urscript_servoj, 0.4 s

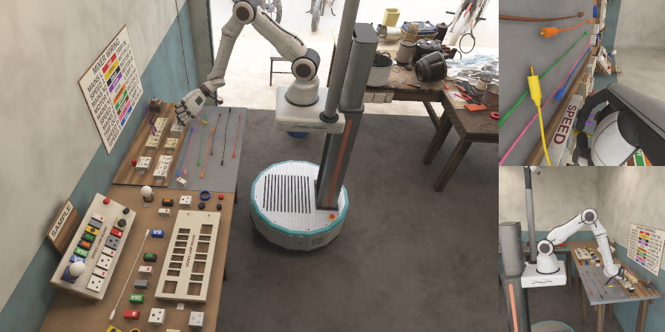R joints 13 47 114 -48 -66 -29, 704 40 53, 83 3 -56, 0 100 5, 0, tips 23 54 155, 33 78 159, 10 64 89, -15 61 79, -32 60 72. Torso joints 584. Base. Camera 201 1438 1132, 6 -70 -71, -100 -8 0
servoj([0.2287, 0.8203, 1.9937, -0.8325, -1.1582, -0.4983])
rq_move(255)
set_thumb([0.023, 0.054, 0.155])
set_index([0.033, 0.078, 0.159])
set_middle([0.010, 0.064, 0.089])
set_ring([-0.015, 0.061, 0.079])
set_little([-0.032, 0.060, 0.072])
set_torso([0.584])
set_base([0.000, 0.000, 0.0000])

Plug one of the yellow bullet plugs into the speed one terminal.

servoj([0.2378, 0.7855, 2.0405, -0.8384, -1.1583, -0.5046])
set_thumb([0.023, 0.051, 0.154])
set_index([0.026, 0.082, 0.158])
set_middle([0.009, 0.064, 0.089])
set_ring([-0.015, 0.062, 0.079])
set_little([-0.031, 0.059, 0.072])
set_base([0.000, 0.000, 0.0001])
